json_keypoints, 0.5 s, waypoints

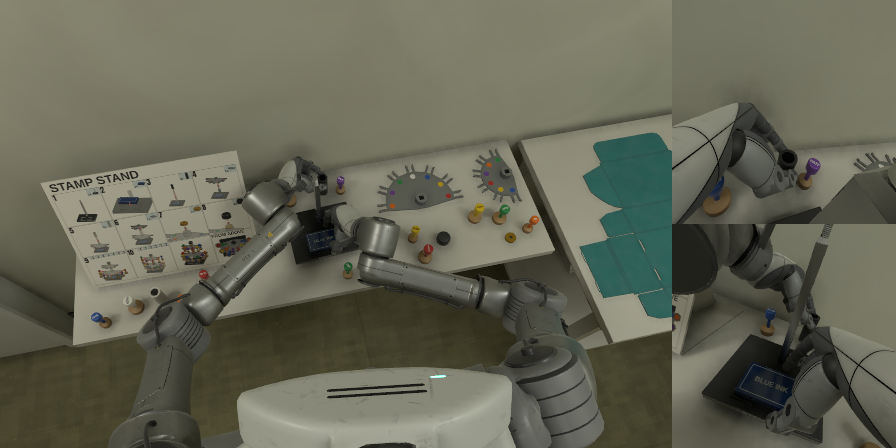R 580 -83 40, 1 34 -94, 100 -1 0, 42, tips 12 9 134, 16 89 136, 7 46 75, -11 44 67. L 728 -98 75, 0 -71 -71, -100 0 0, 10, tips 16 -32 134, 17 -70 135, 7 -47 76, -11 -44 68. Base. Camera 81 28 1144, 43 -11 -90, -25 -97 0
{"right": {"points": [579.2, -124.4, 153.2, 549.0, -82.9, 40.3, 611.4, -83.7, 40.6], "thumb": [11.8, 9.0, 134.0], "index": [16.5, 89.2, 135.6], "middle": [6.6, 46.1, 75.5], "ring": [-10.9, 43.5, 67.1]}, "left": {"points": [728.0, -12.5, 160.0, 712.4, -97.5, 75.4, 742.6, -97.6, 75.3], "thumb": [15.6, -32.0, 133.7], "index": [16.7, -69.7, 135.1], "middle": [6.6, -47.1, 75.6], "ring": [-10.7, -43.7, 67.7]}, "base": [0.0, 0.0, 0.000]}

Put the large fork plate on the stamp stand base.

{"right": {"points": [571.7, -198.4, 184.9, 563.9, -152.0, 71.7, 609.8, -169.7, 72.0], "thumb": [14.2, 20.8, 134.1], "index": [16.0, 83.7, 135.6], "middle": [6.6, 47.2, 80.3], "ring": [-10.9, 43.6, 71.1]}, "left": {"points": [715.2, 3.0, 282.7, 694.9, -80.0, 197.9, 714.7, -82.5, 198.0], "thumb": [16.3, -45.1, 130.1], "index": [18.0, -57.2, 132.0], "middle": [6.7, -47.1, 70.5], "ring": [-10.7, -44.9, 61.8]}, "base": [0.2, 0.6, 0.000]}
